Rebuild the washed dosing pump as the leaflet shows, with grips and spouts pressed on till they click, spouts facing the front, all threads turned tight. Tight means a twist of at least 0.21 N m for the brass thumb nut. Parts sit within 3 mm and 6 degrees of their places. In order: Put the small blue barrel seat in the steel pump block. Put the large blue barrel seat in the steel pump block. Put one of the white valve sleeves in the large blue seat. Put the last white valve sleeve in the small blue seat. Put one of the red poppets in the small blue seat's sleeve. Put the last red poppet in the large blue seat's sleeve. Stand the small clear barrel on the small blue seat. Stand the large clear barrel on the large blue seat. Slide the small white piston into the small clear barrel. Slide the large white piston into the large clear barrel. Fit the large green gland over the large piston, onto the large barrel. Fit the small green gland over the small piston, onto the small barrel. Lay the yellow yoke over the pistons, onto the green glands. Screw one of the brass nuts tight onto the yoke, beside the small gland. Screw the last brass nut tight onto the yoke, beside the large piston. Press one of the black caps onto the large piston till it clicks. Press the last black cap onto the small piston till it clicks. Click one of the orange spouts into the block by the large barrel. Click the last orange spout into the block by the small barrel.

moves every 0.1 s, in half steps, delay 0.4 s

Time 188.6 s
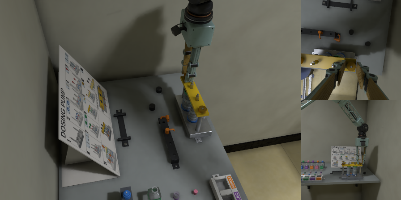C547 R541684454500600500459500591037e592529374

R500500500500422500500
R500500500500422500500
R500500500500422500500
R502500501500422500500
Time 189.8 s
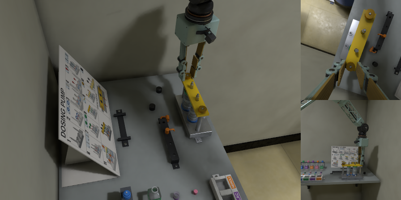C547 R541684454500600500417499445037e593529374

R500500500500422500500
R500500500500422500500
R500500500500422500500
R500500500502422501500
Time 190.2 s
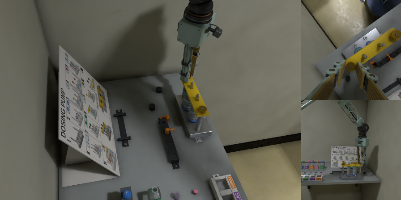C547 R541684454500600499470499405037e592529375

R500500500502424501500
R501500498500424500500
R500500500501422498500
R499500502500422500500
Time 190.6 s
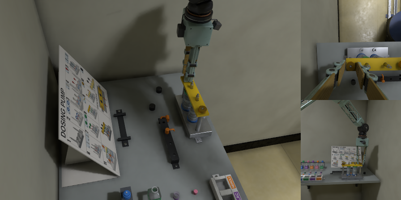C547 R541684454500600499523499403037e592529375

R500498500500422500500
R500500500500422500500
R498500499500422500500
R500500500500430500500
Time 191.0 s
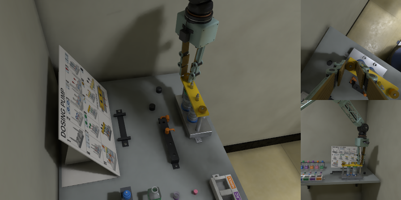C547 R541684454500600500574500432037e592529374

R500500500500460500500
R500500500500488500500
hold
R500500500500500500480
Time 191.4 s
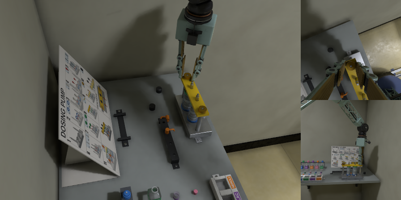C547 R541684454500600500599500486037e592529374

hold
hold
hold
hold
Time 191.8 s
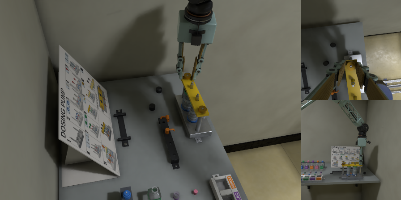C547 R541684454500600500600500497037e592529374

hold
R500500500500508500500
R500500500500538500500
R500500500500566500500
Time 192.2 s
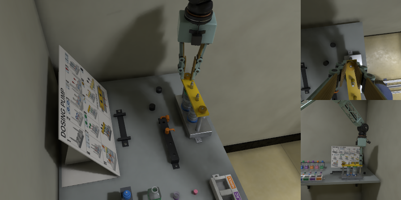C547 R541684454500600500600500497027e592529374

R500500500500576500500
R500500500500578500500
R500500500500578500500
R500500500500578500500
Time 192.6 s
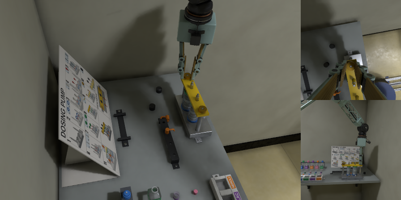C547 R541684454500600500596500471027e592529374

R500500500500580500500
R501500498500578500500
R501500498500578500500
R501500498500578500500
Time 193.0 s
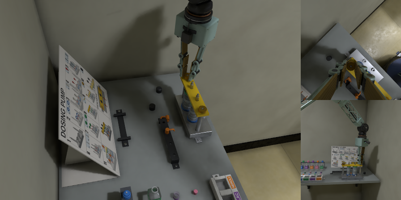C547 R541684454500600500562500422027e592529374

R501500498500578500500
R501500498500578500500
R501500498500578500500
R501500498500578500500
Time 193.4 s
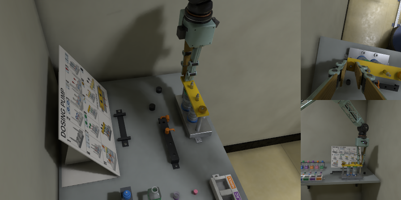C547 R541684454500600500514500401027e592529374

R501500498500578500500
R501500498500578500500
R501500498500578500500
R499500497500578500500
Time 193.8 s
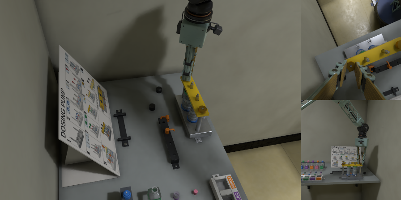C547 R541684454500600500449500414027e592529374

R499500497500578500500
R499500497500578500500
R499500497500578500500
R499500497500578500500
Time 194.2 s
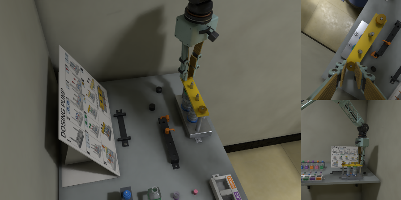C547 R541684454500600500409500458027e592529374

R499500497499578502500
R499500497499578502500
R499500497499578502500
R499500497499578502500
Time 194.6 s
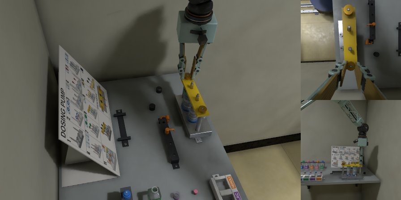C547 R541684454500600500401500510027e592529374

R499500497499578502500
R499498497499578502500
R499498497499578502500
R498498499499578502500
